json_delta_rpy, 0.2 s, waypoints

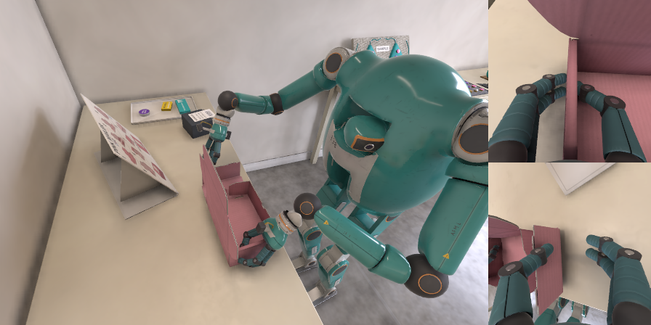R 504 -252 85, 44 36 -83, -2 -91 -41, 50, tips 0 -34 146, 12 33 147, -12 33 147. L 514 109 29, 75 -2 -67, -2 -100 1, 5, tips 0 11 144, 12 -11 146, -12 -12 145. Base. Camera 677 429 699, -32 -68 -66, -92 38 4

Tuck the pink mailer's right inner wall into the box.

{"right": {"position": {"x": 1.1, "y": 21.1, "z": -12.7}, "rotation": {"roll": 4.9, "pitch": -0.3, "yaw": 0.0}, "grip": 0.40, "thumb": {"thumb_x": 0.0, "thumb_y": -0.1, "thumb_z": 0.0}, "index": {"index_x": 0.0, "index_y": 0.1, "index_z": -0.1}, "middle": {"middle_x": 0.0, "middle_y": 0.1, "middle_z": -0.1}}, "left": {"position": {"x": 1.8, "y": 0.1, "z": -10.3}, "rotation": {"roll": 0.4, "pitch": -2.1, "yaw": 0.4}, "grip": 0.00, "thumb": {"thumb_x": 0.0, "thumb_y": -6.4, "thumb_z": -2.6}, "index": {"index_x": 0.0, "index_y": 8.1, "index_z": -3.0}, "middle": {"middle_x": 0.0, "middle_y": 4.3, "middle_z": -1.6}}, "base": {"forward": 0.1, "left": -0.1, "turn_left": 0.0}}
